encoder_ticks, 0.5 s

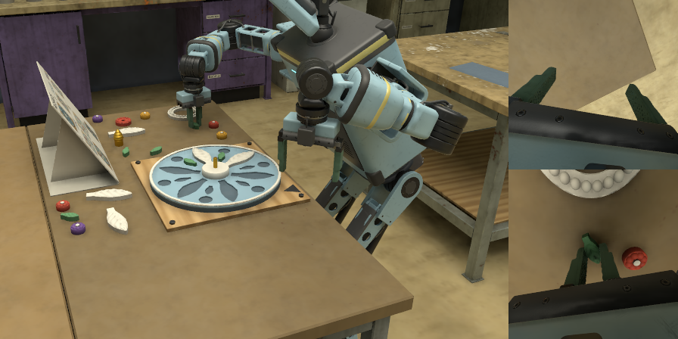R joints 113 76 -92 124 84 -84 -52, 402 -358 18, 0 0 -100, -98 -18 0, 21. L joints 156 78 -103 98 -79 113 -115, 422 496 243, 0 0 -100, -69 72 0, 110. Torso joints 384. Base. Camera 1000 1500 835, -36 -81 -46, -92 40 1
3330,2909,996,3458,3006,1089,1461,21,3826,2937,877,3167,1152,3328,743,110,384,0,0,2048

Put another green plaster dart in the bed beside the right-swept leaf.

3381,2887,1052,3484,3075,1009,1460,16,3825,2936,876,3165,1152,3328,742,110,384,0,0,2048
